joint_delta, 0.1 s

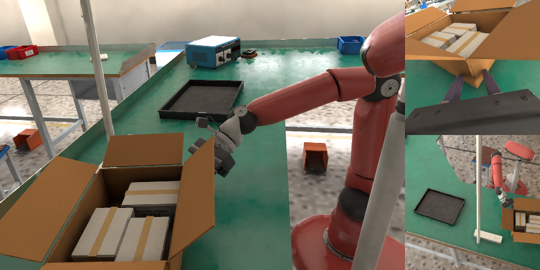R joints -101 -4 -39 110 61 33 -77, 214 508 43, -11 87 -47, 99 12 0, 45. Torso joints 187. Camera -290 742 475, 76 -44 -47, -53 -84 -7

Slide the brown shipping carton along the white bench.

R503528494480536519470499
